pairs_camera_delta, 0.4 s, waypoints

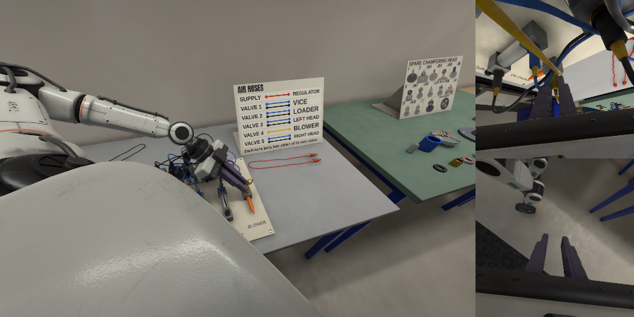R 468 411 36, -24 49 84, 71 -50 50, 27. L 22 92 533, 69 61 38, 24 -69 68, 13. Base. Head 45 45. Camera 511, 0 -71 -71

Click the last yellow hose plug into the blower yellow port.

R: position x=+0 y=-1 z=+1 rotation rx=-0.1 ry=+0.0 rz=+0.0 | L: position x=+0 y=+2 z=+2 rotation rx=-0.6 ry=-0.3 rz=+0.2 grip=-12 | base forward=+0 left=+0 turn_left=+0.0 | head pan=-0.5 tilt=-0.1
